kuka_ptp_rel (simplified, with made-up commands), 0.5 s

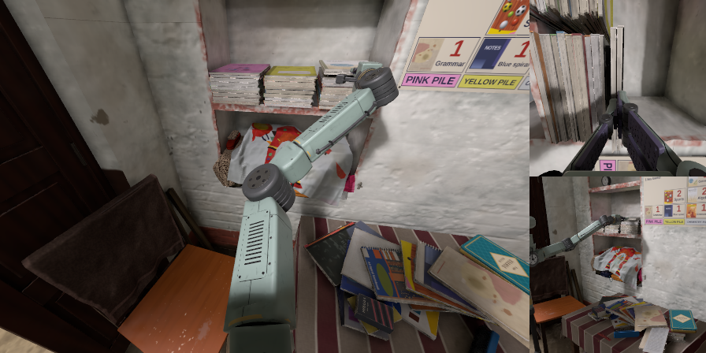R joints -3 94 58 69 -11 -60 36, 996 -317 708, 99 -17 0, 0 0 100, 0. Torso joints 621. Base. Head 0 36. Camera 244 0 816, 81 0 -59, 0 -100 0

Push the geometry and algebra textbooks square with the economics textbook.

PTP_REL {A1 2.17, A2 0.86, A3 -0.01, A4 -5.94, A5 -0.01, A6 3.58, A7 0.82}
